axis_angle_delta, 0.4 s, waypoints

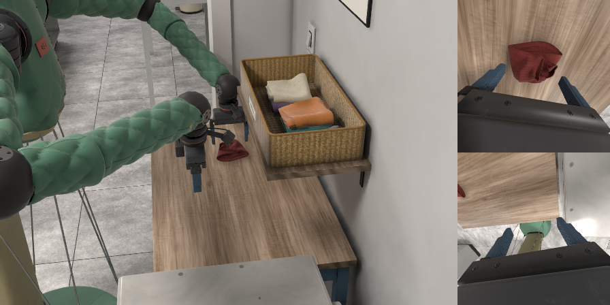R 534 -353 1092, 0 25 -97, 0 -97 -25, 90. L 688 238 840, 0 -2 -100, -100 -1 0, 110. Base. Camera 495 -1550 1871, 9 85 -52, 99 -12 -3

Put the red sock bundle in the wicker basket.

right position: 0.0 0.0 0.1; rotation: 0.00 0.81 0.58 0.2
left position: 0.0 0.1 -3.0; rotation: -0.92 -0.17 0.35 1.7
base: 0.0 0.0 0.0
